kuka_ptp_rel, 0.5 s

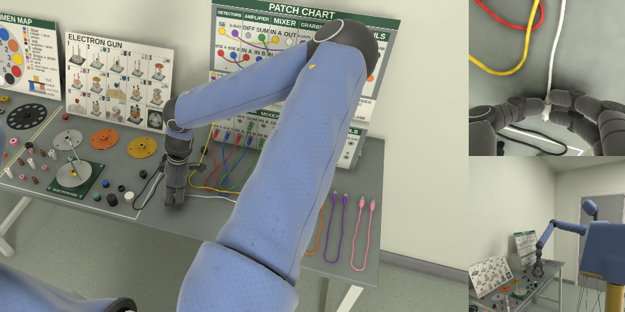R joints 104 12 -128 109 -44 4 -16, 634 75 857, -6 16 -99, -94 -34 0, 5, tips 0 -15 159, 15 12 160, -15 14 161. Torso joints 751. Base. Camera 24 -310 1843, 63 19 -75, 29 -96 0

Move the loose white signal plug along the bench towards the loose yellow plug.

PTP_REL {A1 4.04, A2 2.39, A3 1.51, A4 3.22, A5 -1.46, A6 2.34, A7 1.56}
GRIP(0.0)
SET_torso({t1 1.8})
